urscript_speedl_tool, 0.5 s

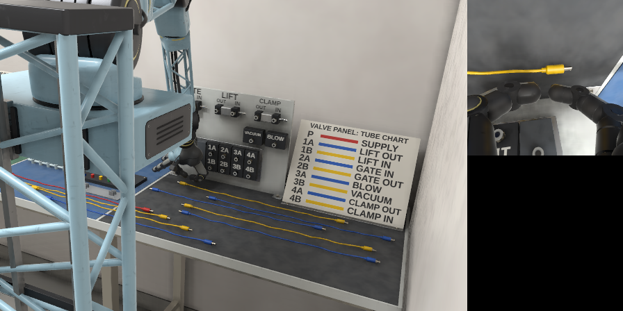R -124 647 1503, 4 90 43, -90 -15 41, 8, tips 0 -17 158, 30 123 158, 0 14 160, -30 123 158. Camera 1528, 2 34 94, 100 -6 0

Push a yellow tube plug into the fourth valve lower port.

speedl(in_tool([0.049, -0.004, 0.026, 0.00, 0.00, 0.00]), a=5)
rq_move(247)
set_thumb([0.000, 0.003, 0.001])
set_index([0.000, -0.002, 0.000])
set_middle([0.000, 0.001, 0.002])
set_ring([0.000, -0.002, 0.000])
